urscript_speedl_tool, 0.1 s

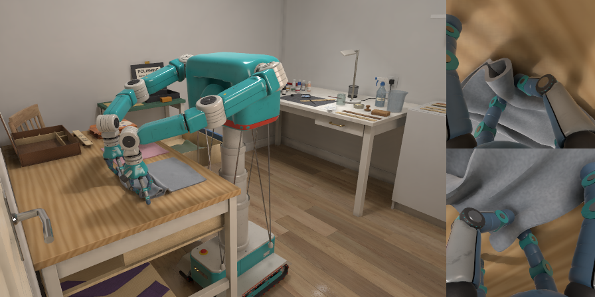R -444 565 1243, 4 100 3, -80 5 -60, 3, tips 0 -18 122, 76 0 121, 0 -1 123, -78 0 121. L -311 567 1064, 4 100 4, -82 5 -58, 4, tips 0 -2 120, 75 0 121, 0 -20 121, -79 0 121. Base. Camera 1383, -1 35 94, 100 2 0

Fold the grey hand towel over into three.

speedl(in_tool([0.001, -0.022, -0.077, -0.16, 0.02, 0.00]), a=5) # right
rq_move(255) # right
set_thumb([0.000, 0.000, 0.000]) # right
set_index([0.000, 0.000, 0.000]) # right
set_middle([0.000, 0.000, 0.000]) # right
set_ring([0.000, 0.000, 0.000]) # right
speedl(in_tool([0.004, -0.027, -0.076, -0.07, -0.01, 0.01]), a=5) # left
rq_move(255) # left
set_thumb([0.000, 0.000, 0.000]) # left
set_index([0.000, 0.000, 0.000]) # left
set_middle([0.000, 0.000, 0.000]) # left
set_ring([0.000, 0.000, 0.000]) # left
set_base([0.000, 0.000, 0.00])
